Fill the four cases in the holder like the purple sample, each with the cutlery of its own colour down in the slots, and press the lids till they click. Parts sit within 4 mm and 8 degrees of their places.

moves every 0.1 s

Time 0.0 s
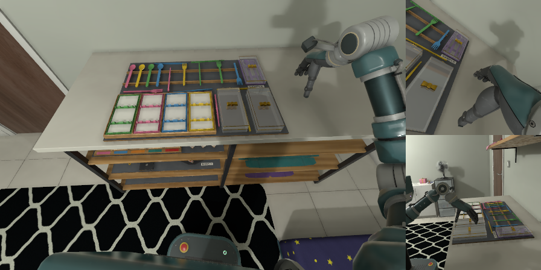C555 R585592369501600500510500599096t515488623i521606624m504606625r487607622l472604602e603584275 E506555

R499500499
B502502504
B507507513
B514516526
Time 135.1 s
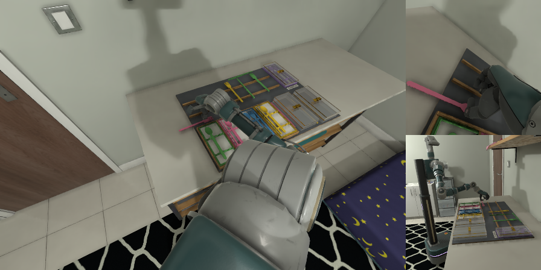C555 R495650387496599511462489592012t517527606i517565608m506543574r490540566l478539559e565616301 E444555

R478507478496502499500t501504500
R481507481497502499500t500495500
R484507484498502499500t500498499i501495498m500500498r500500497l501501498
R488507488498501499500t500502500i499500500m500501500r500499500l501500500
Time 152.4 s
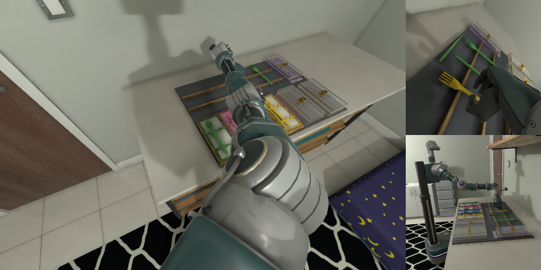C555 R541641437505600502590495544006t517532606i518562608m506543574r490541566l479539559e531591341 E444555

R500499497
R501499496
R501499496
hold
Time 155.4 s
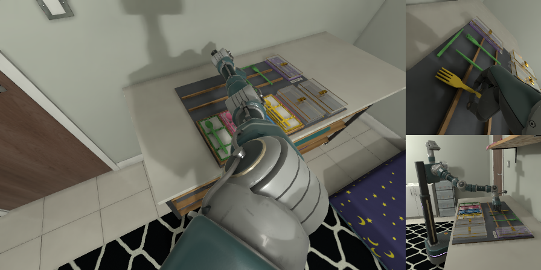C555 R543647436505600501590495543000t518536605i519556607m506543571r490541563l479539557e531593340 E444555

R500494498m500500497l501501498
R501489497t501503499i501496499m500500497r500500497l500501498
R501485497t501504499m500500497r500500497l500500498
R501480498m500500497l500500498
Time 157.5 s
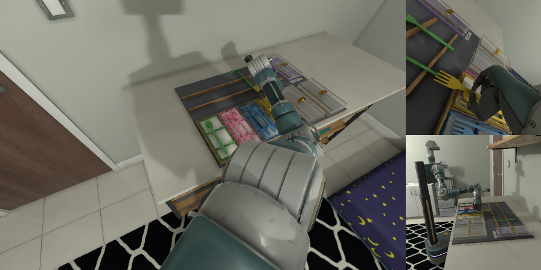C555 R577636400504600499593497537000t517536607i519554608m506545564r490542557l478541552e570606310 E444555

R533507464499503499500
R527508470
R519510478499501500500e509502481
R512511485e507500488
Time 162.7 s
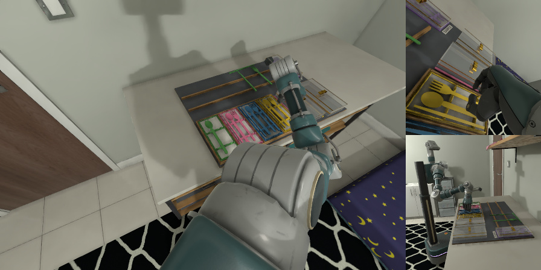C555 R591630387504600498594497534004t518533607i518561608m507543574r490540566l478539559e576607299 E444555

B498496500
B496493500
B493488500
B491484500
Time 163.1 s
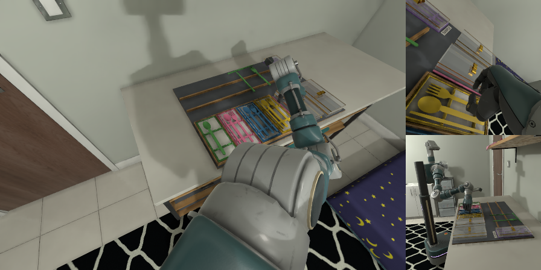C555 R591630387504600498594497534004t518533607i518561608m507543574r490540566l478539560e576607299 E444555

B488480500
B486477500
B484474500
B483470500
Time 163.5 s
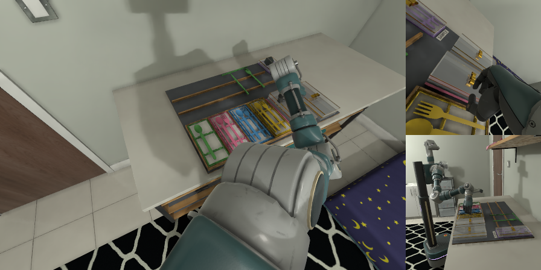C555 R591631387504600498594497534004t518533607i518561608m507543574r490540566l478539560e575607297 E444555

R501499497500500500500 B481466499
B479463499
B477461500
B475459500
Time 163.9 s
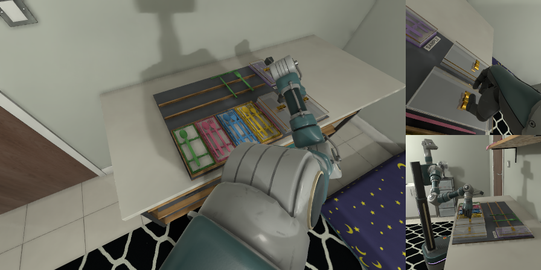C555 R591631387504600498594497534004t518533607i518561608m507543574r490540566l478539560e577607299 E444555

B474456500
B473453499
B472451499
B471450500
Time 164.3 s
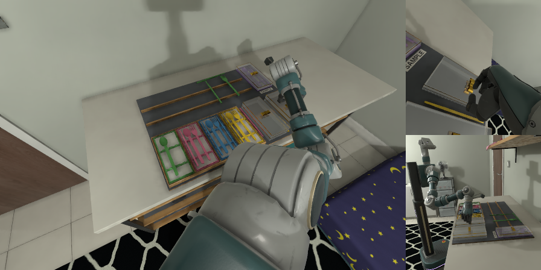C555 R591630387504600498594497534004t518533607i518561608m507543574r490540566l478539560e574607298 E444555

B470450500
B470449500
B469448499
B469447500
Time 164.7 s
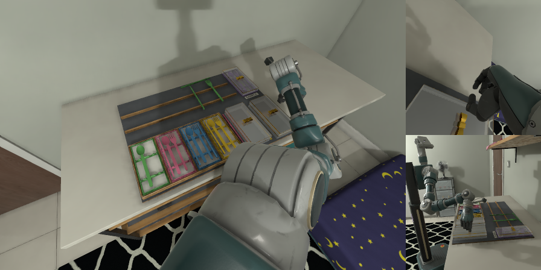C555 R591630387504600498594497534004t518533607i518561608m507543574r490540566l478539560e574607298 E444555

B469447500
B470447500
B470448499
B470449499
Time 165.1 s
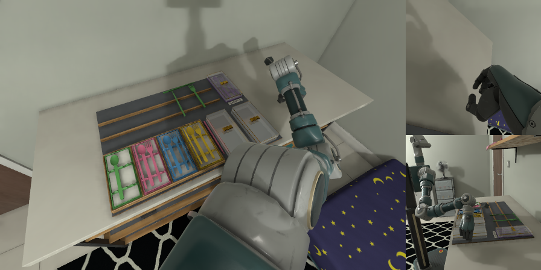C555 R591630387504600498594497534004t518533607i518561608m507543574r490540566l478539560e576607299 E444555

B471451500
B472452500
B473454500
B474456499
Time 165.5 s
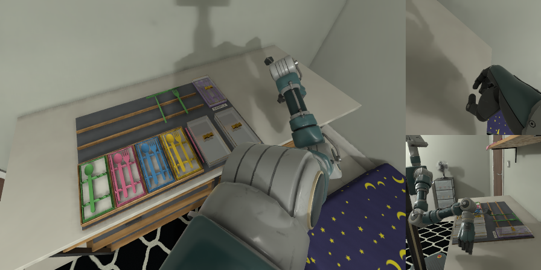C555 R591630387504600498594497534004t518533607i518561608m507543574r490540566l478539560e576607299 E444555

B476459500
B477461500
B479464500
B480467499
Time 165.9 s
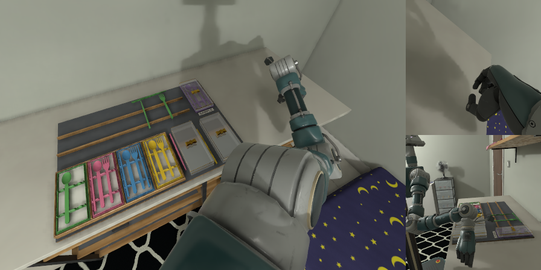C555 R591630387504600498594497534004t518533607i518561608m507543574r490540566l478539560e576607299 E444555

B483470499
B484473500
B487477500
B489481500
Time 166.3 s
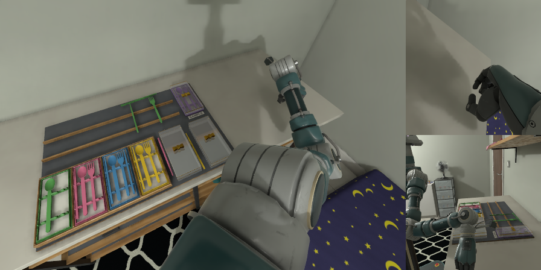C555 R591630387504600498594497534004t518533607i518561608m507543574r490540566l478539560e575607298 E444555

B491485500
B493489500
B496493500
hold
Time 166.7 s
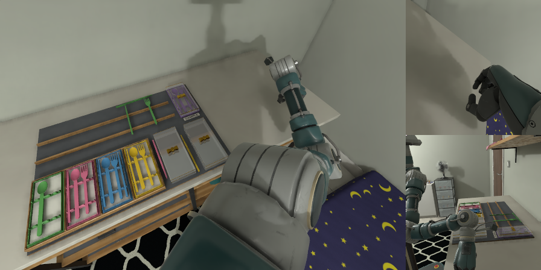C555 R591630387504600498594497534004t518533607i518561608m507543574r490540566l478539560e576607299 E444555

hold
hold
hold
hold
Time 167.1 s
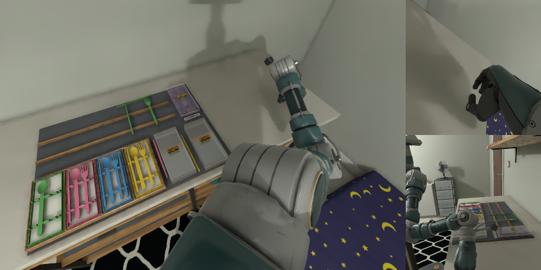C555 R591630387504600498594497534004t518533607i518561608m507543574r490540566l478539560e577607299 E444555

R492499500500498500500
R482497501500495500500
R469497503500491500500
R459498505500489500500
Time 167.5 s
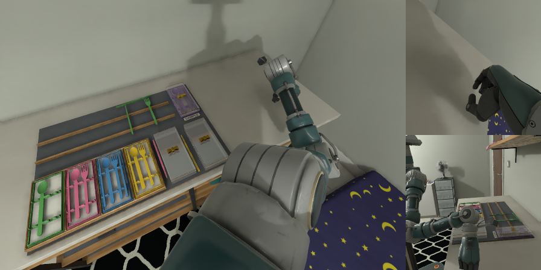C555 R585630388504600498592497540004t518533607i518561608m507543574r490540566l478539560e576607299 E444555

R450500506501486500500e495500508
R445501507501485500500e494499510
R443502506501484500500e493499512
R442501507500484501500e491500515
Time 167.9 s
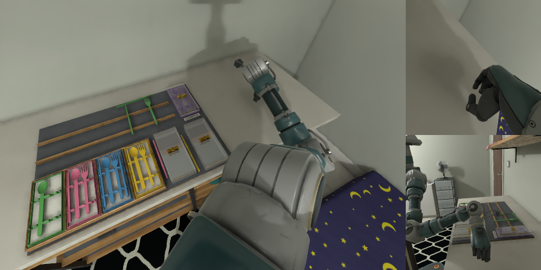C555 R563630391505600500582496557004t518533607i518561608m507543574r490540566l478539560e573608303 E444555

R442502507500483501500e490499516
R442503507500483501500e489498517
R442503506501484500500e488497518
R443504506501484501500e486497519
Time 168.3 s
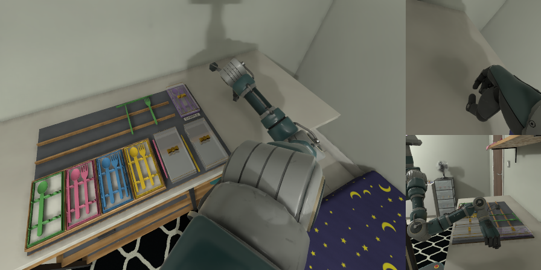C555 R540631394505600501566496575004t518533607i518561608m507543574r490540566l478539560e569607309 E444555

R443503507501484501500e485496521
R443504507500483501500e483496522
R442503507500483501500e481495522
R442504506500484501500e479496521
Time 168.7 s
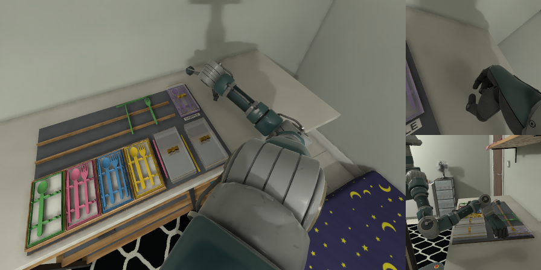C555 R517632397504600502547496588004t518533607i518561608m507543574r490540566l478539560e562606317 E444555

R443504506501484501500e477497520
R443504506501484501500e474498519
R443503507501483501500
R442504506501483501500
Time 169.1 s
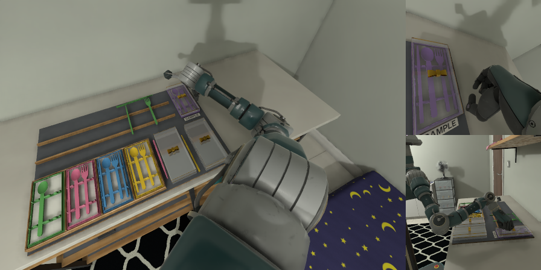C555 R494634400504600504526496596004t518533607i518561608m507543574r490540566l478539560e551605325 E444555

R442505506500484501500
R442505506500484502500
R443505506500484502500
R443505505501483501500
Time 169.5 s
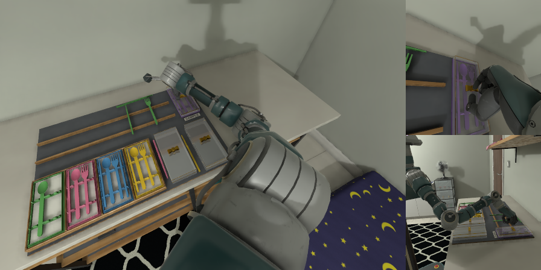C555 R470636403502600504504496600004t518533607i518561608m507543574r490540566l478539560e537607330 E444555

R443505505501483501500
R442506505501484501500
R442506506500484502500
R442506506500484502500
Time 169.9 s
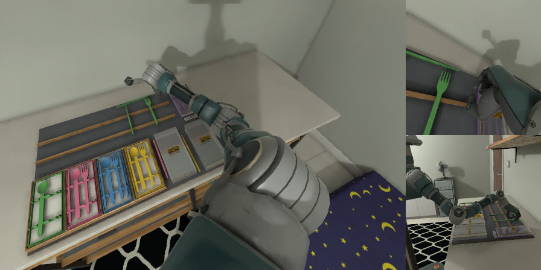C555 R444638406500600504478496598004t518533607i518561608m507543574r490540566l478539560e520607332 E444555

R443506506501484501500
R445507505501484501500
R450507504501485501500
R458507503500488501500
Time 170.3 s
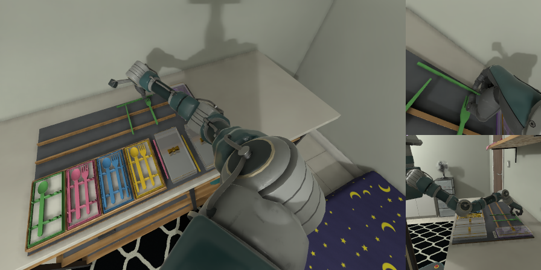C555 R425641409499600504460495592004t518533607i518561608m507543574r490540566l478539560e502602333 E444555

R468508502500491501500
R478508501501494501500
R489505500501497501500
hold
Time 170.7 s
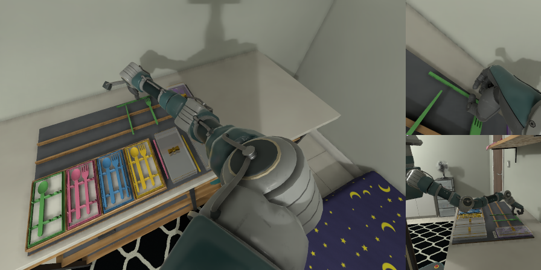C555 R415643410498600505452495587004t518533607i518561608m507543574r490540566l478539560e492598332 E444555

hold
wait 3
R501500498
R501500497
hold
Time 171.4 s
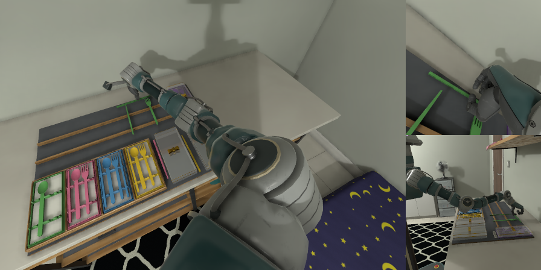C555 R415643410497600505452495587004t518533607i518561608m507543574r490540566l478539560e493599332 E444555

hold
hold
R495504495
R490508492
R491514493
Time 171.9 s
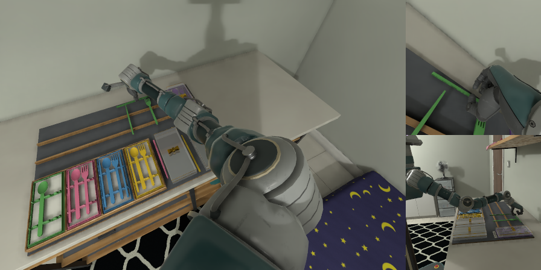C555 R413645408497600505452495587004t518533607i518561608m507543574r490540566l478539560e491599331 E444555

R497517497
R501515499
R501509498
hold
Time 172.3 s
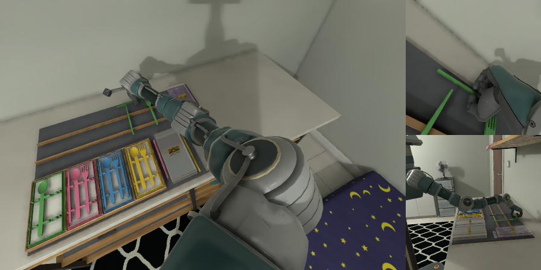C555 R413650408497600505452495587004t518533607i518561608m507543574r490540566l478539560e489600330 E444555

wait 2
R501501499
R501502499
hold
R500502499
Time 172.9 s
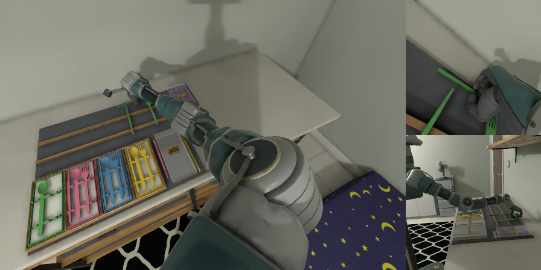C555 R413651408497600505452495587004t518534606i518561608m507543574r490540566l478539560e489600330 E444555

hold
hold
Rt500502500i500497500
Rt500504500i501495500
R501503499i501495500
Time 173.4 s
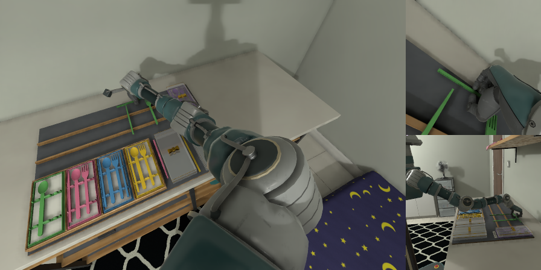C555 R412651408497600505452495587003t518534606i518560608m507543574r490540566l478539560e489600330 E444555

Ri501495500
Ri500495500
Rt500502500i500495500
Rt500499500i500499500
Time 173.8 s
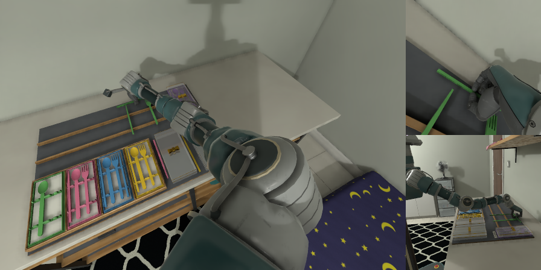C555 R412651408497600505452494587000t518536606i519554608m507543574r490540566l478539560e489600330 E444555

Rt500501498i500498498m500500498r500500498l501500498
Rt500502498m500500497r500500497
Rt501503499i501496499m500500497r500500497l501501497
Rm500500497r500500497
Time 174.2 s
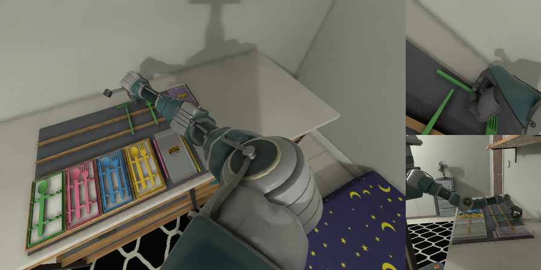C555 R412651408497600505452494587000t518537605i519554607m507543571r490540564l479539557e489600330 E444555

Rm500500497r500500497l500500498
Rt500503499m500500497r500500497l500500498
Rm500500497r500500497l500500498
R501502497m500500497l500501498
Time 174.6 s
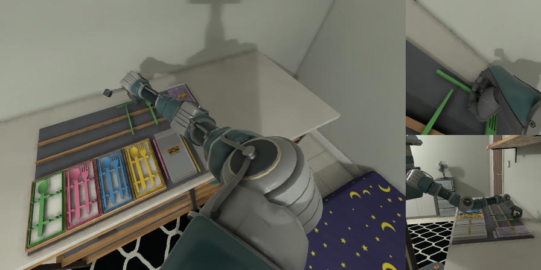C555 R412651408497600505452494587000t518537606i519554608m507543567r490540560l479540554e489600330 E444555

R501498497
R501493498i500496498m500501498r500501499l500501498
R500488499
R500485499
